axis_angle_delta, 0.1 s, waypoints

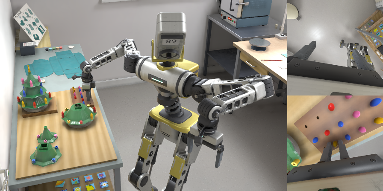R 108 -550 847, 0 0 -100, -76 -65 0, 21. L 359 435 1106, 0 0 -100, 0 -100 0, 110. Base. Camera 1221 917 1942, -64 -58 -51, -67 74 0

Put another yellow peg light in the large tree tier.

right position: 0.0 0.0 -0.3; rotation: -0.73 -0.41 -0.54 0.1
left position: 0.0 0.0 0.0
base: 0.0 0.0 0.0
